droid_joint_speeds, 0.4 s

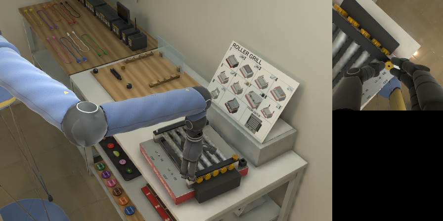R joints 73 84 -88 89 -77 -2 -114, 565 -800 1019, -2 -1 -100, -88 -47 3, 12, tips 0 -18 175, 15 17 177, -15 17 177. Torso joints 913. Base. Camera -151 -1535 2160, 48 61 -63, 78 -62 0

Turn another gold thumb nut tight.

[-0.11, 0.00, 0.12, -0.04, 0.00, 0.05, 1.77, 1.00, 0.000, 0.000, 0.000, 0.000, 0.002, 0.003, 0.000, 0.000, 0.000, 0.000, 0.000, 0.000, 0.000]
